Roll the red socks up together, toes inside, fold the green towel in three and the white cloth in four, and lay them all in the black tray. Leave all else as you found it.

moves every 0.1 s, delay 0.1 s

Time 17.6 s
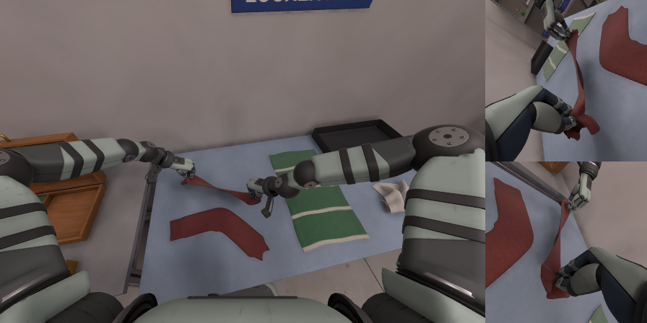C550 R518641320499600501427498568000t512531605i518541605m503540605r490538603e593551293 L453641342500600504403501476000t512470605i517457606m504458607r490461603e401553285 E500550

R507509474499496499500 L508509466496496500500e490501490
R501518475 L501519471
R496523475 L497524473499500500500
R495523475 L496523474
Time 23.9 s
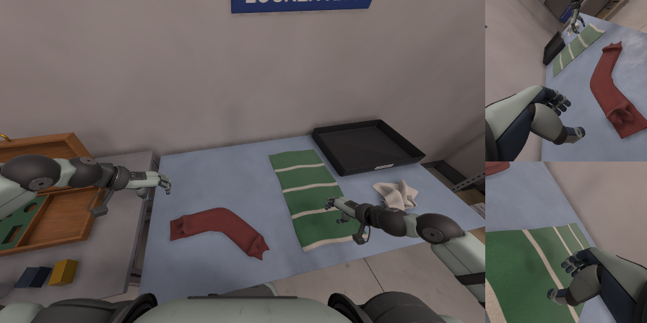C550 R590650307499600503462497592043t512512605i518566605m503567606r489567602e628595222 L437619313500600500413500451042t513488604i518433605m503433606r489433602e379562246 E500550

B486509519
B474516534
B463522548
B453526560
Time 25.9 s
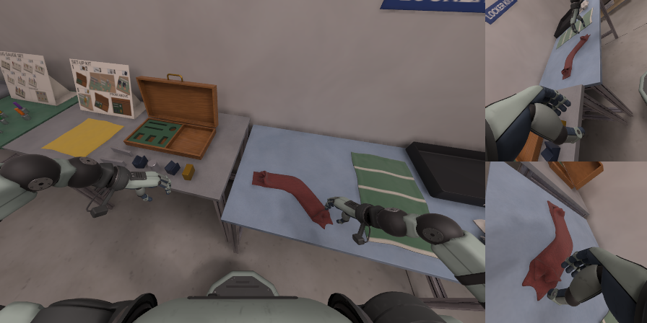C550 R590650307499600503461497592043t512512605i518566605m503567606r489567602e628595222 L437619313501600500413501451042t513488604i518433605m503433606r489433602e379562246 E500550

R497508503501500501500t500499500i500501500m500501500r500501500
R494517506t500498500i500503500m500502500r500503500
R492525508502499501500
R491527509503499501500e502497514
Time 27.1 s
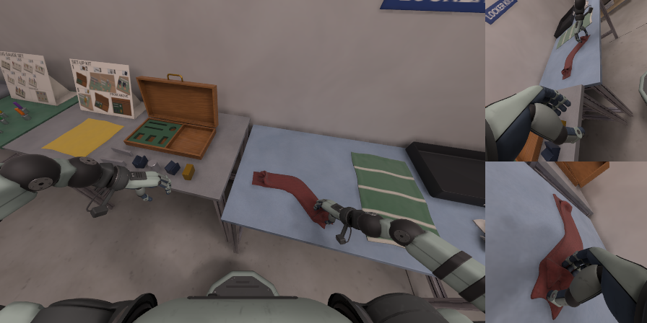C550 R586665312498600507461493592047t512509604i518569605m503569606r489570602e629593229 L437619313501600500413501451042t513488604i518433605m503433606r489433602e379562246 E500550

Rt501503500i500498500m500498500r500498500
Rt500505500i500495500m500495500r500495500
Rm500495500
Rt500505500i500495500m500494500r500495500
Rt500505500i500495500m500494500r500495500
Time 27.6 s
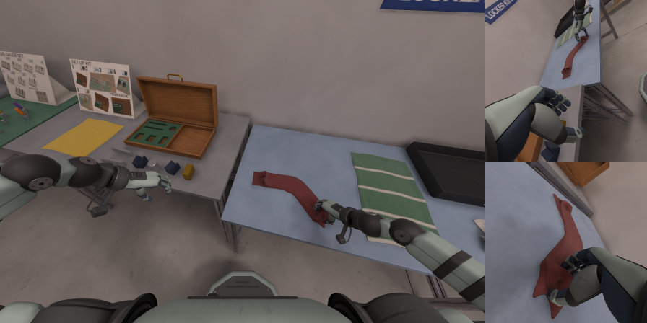C550 R586665312498600506461493592041t512512604i518565605m503565606r489566602e629593229 L437619313500600500413500451042t513488604i518433605m503433606r489433602e379562246 E500550

Ri500495500m500494500r500495500
Rt501504500i500495500m500494500r500495500
Rt501504500i500495500m500494500r500495500
R500503498t501504500i500495500m500494500r500496500
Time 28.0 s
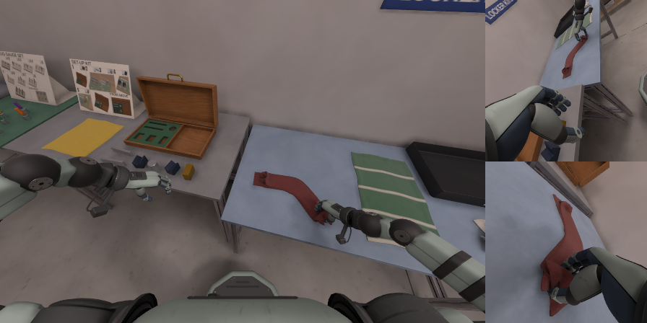C550 R586665312498600507461493592031t512516604i518560605m503558606r489560602e629593229 L437619313500600500413500451042t513488604i518433605m503433606r489433602e379562246 E500550

Rt500504500i500495500m500494499r500496500
R501502497t500504500i500495500m500494499r500496500
Rt500504500i500495500m500494500r500496500
Rt500504500i500495500r500496500
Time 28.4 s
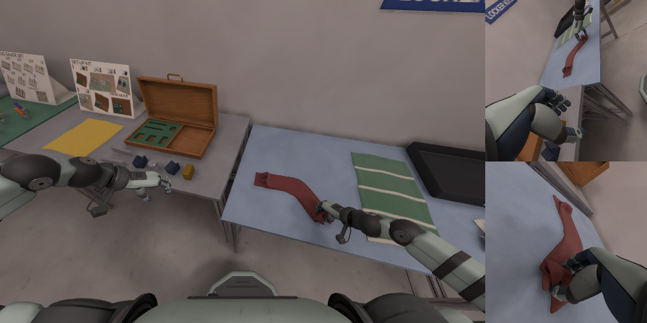C550 R586665312498600507461493592021t512519604i518554605m503552605r489555602e629593229 L437619313501600500413501451042t513488604i518433605m503433606r489433602e379562246 E500550

R500503498t500505500i500495500m500495500r500496500
Rt500505500i500495500m500495500r500496500
Rt500505500i500495500m500495500r500496500
R501502497t500505500i500495500m500495500r500495500
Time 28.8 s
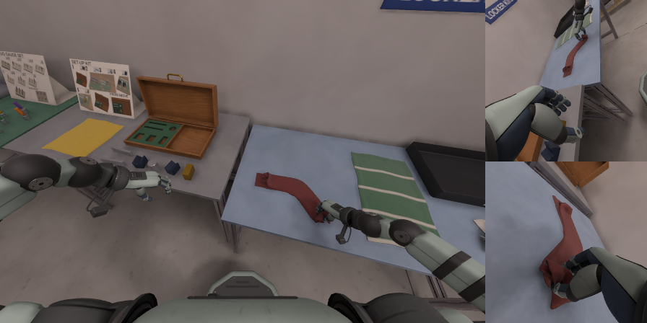C550 R586665313497600507461492592011t513524604i518548605m503547605r489550602e629594229 L437619313500600500413501451042t513488604i518433605m503433606r489433602e379562246 E500550

Rt500505500i500494500m500495500r500495500
R501503497t500506500i500494499m500494500r500495500
Rt500507499i500493498m500494499r500495500
Rt500505499i500497499m500498499r500494500
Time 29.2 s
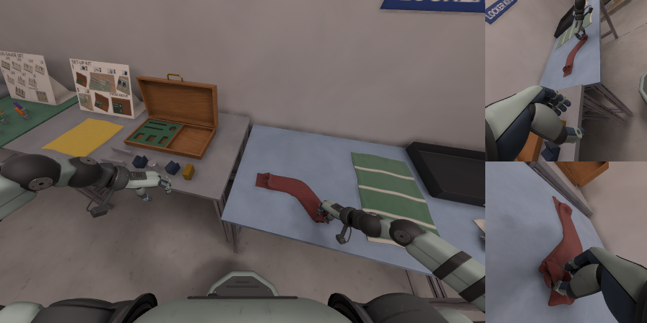C550 R586665313497600507461492592005t513525605i518543606m503543606r489544602e629594229 L437619313501600500413501451042t513488604i518433605m503433606r489433602e379562246 E500550

Rt501511497i499494498m501497498r500494500
Rt501517495i498491497m501495498
Rt501519494i498489496m501494498
hold
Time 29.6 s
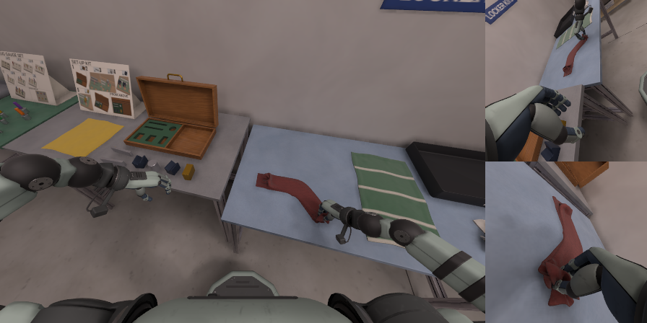C550 R586665313497600507461492592003t513526605i518543606m503542606r489539602e629593229 L437619313501600500413501451042t513488604i518433605m503433606r489433602e379562246 E500550

R501503497t502519494
Rm500494497
Ri500490496
hold
R501500499500500500500
Re502492504
R500500499t501520494i498490496e504482510
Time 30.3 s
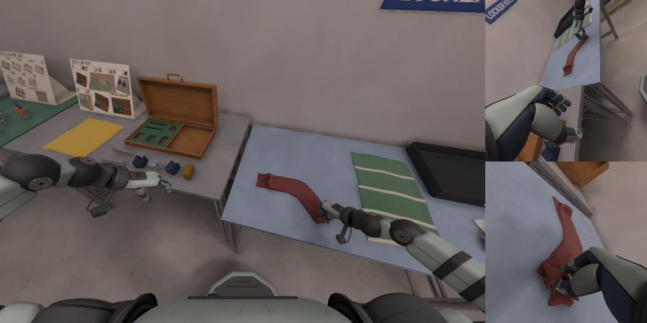C550 R586665313498600507461492592003t513526605i518541605m502541606r489538602e629592230 L437619313500600500413500451042t513488604i518433605m503433606r489433602e379562246 E500550

R500500499499500500500e505477513
Re503480514
R500500499m502494497e502481513
R499496500495500499500t502520493e501465527
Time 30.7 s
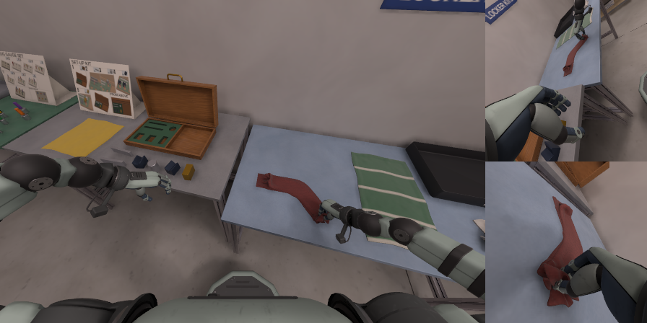C550 R586665313498600506461493592002t512526606i517541605m502541606r489538602e631583235 L437619313500600500413500451042t513488604i518433605m503433606r489433602e379562246 E500550

R498490501488500496500e495447549
R496484506482500493500e482436567
R493481511478500490500e469439572
R491484516474500488500
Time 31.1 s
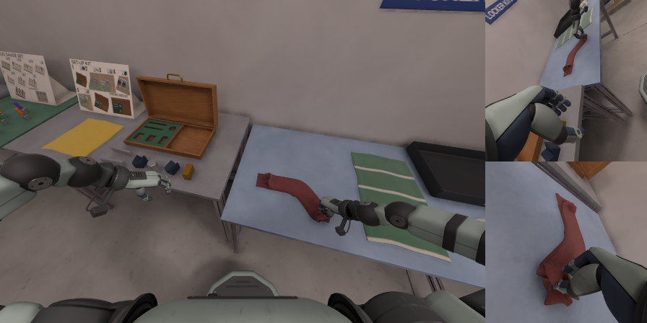C550 R586660314505599487461514591002t512526605i517541605m504541606r489538602e624559260 L437618313500600500413500451042t513488604i518433605m503433606r489433602e378561246 E500550

R490489519472500488500
R489496522472500488500
R488503523474500488500
R489508520479500490500
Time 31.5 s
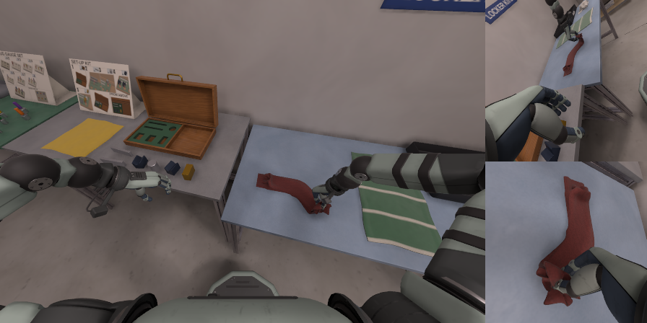C550 R583656321521584449467555577001t513527605i517541605m504540605r489538602e600551289 L437619313500600500413500451042t513488604i518433605m503433606r489433602e379562246 E500550

R491509516483499493500
R495506509490499496500
hold
hold
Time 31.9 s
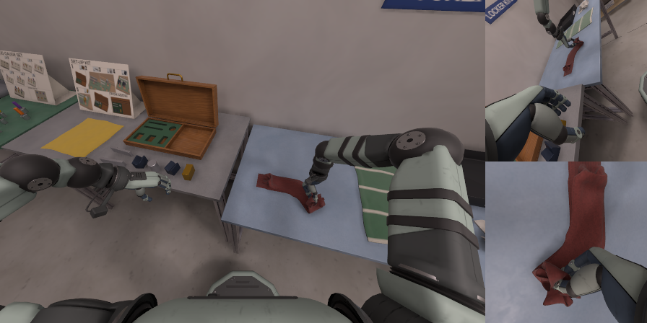C550 R580659327528569433472572563001t513527605i517541605m504540605r489538602e586556298 L437619312501600500413500451042t513488604i518433605m503433606r489433602e379562245 E500550

R502500498500500500500
R501500499
hold
hold
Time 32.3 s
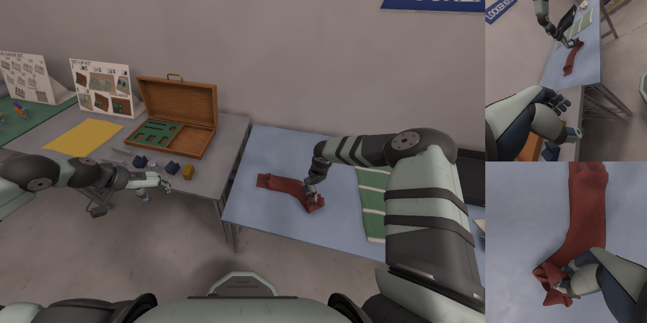C550 R580659327528569433472572563001t513527605i517541605m504540605r489538602e586556298 L437619313500600500413501451042t513488604i518433605m503433606r489433602e379562245 E500550

hold
R500499499501500501500t501518494i500493497m499497499r500502501
R500498500502500501500t500503499i501508502m498512502r499513503
R500497500503500501500t500482500i501530502m499529502r497532503
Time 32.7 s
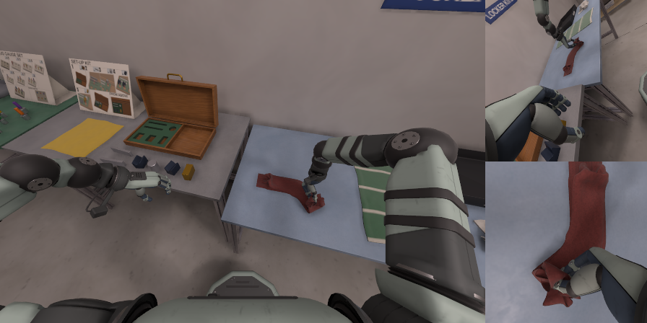C550 R580659327528570434472572564001t513526605i518540605m504540605r489539603e587556298 L437619312501600500413500451042t513488604i518433605m503433606r489433602e379562245 E500550

R500497500503500501500t500471499i501541501m500537500r498539500
R500497500504501501500t500470499i499535498m501527499r501527498
R500497500504501501500t500483499i499519497m501517498
R500497501503500502500i499507497r503507498
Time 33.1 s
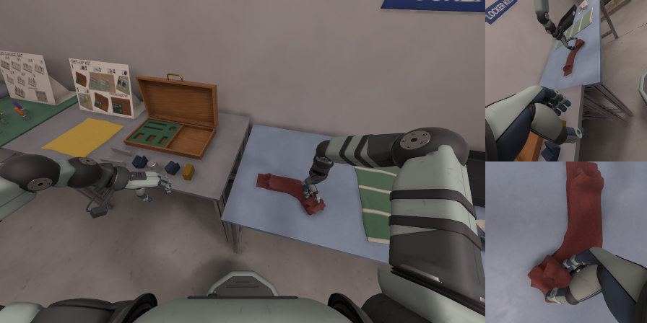C550 R580658327526573437472568568063t512501605i518576607m503576606r488576604e589554296 L437619312501600500413501451042t513488604i518433605m503433606r489433602e379562245 E500550

R500496501504500502500i500504498m500504499
R499492503506500502500r501504499
R499486504509500504500i500501500
R501480501517500508500
